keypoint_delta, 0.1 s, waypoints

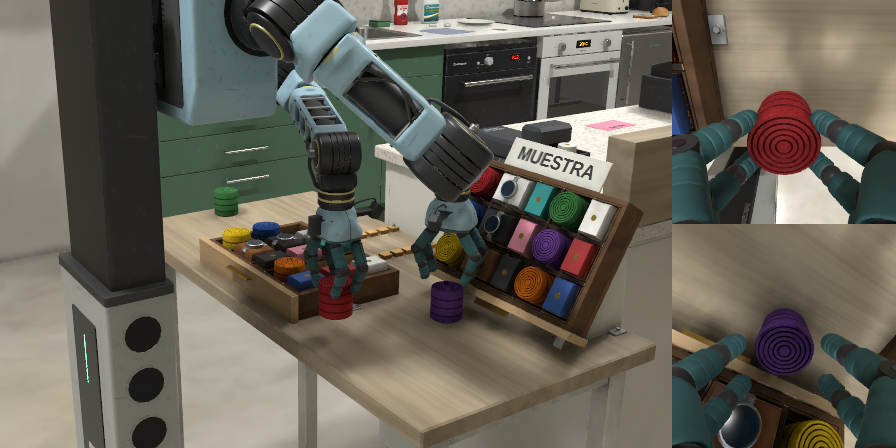R 199 575 1465, 0 100 0, -90 0 44, 55, tips 19 -36 131, 19 35 131, -19 35 131, -19 -35 131. L 4 568 1391, 0 100 0, 55 0 -83, 37, tips 19 26 130, 19 -27 130, -19 -26 131, -19 26 130. Base. Camera 662, 0 32 95, 100 -1 0

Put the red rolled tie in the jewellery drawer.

R501501500503500498494499501t500500500i500501500m500500500r500500500 L489462551491499514508499488t499483495i500528490m500527490r500473490 B501500500
